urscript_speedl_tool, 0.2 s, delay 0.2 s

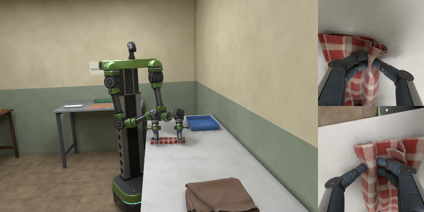R -53 692 1825, 1 100 2, 4 -2 100, 19, tips 0 -18 143, 12 18 145, -12 18 145. L 142 692 1815, 0 100 2, -3 2 -100, 6, tips 0 10 141, 12 -13 144, -12 -13 144. Base. Camera 709, -1 21 98, 100 4 0

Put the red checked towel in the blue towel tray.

speedl(in_tool([0.002, 0.010, 0.000, -0.03, 0.02, 0.01]), a=5) # right
rq_move(230) # right
set_thumb([0.000, 0.062, -0.019]) # right
set_index([0.000, -0.040, -0.014]) # right
set_middle([0.000, -0.045, -0.014]) # right
speedl(in_tool([0.000, -0.009, 0.005, 0.00, 0.00, 0.00]), a=5) # left
rq_move(208) # left
set_thumb([0.000, 0.000, 0.000]) # left
set_index([0.000, 0.000, 0.000]) # left
set_middle([0.000, 0.000, 0.000]) # left
set_base([0.000, 0.000, 0.00])
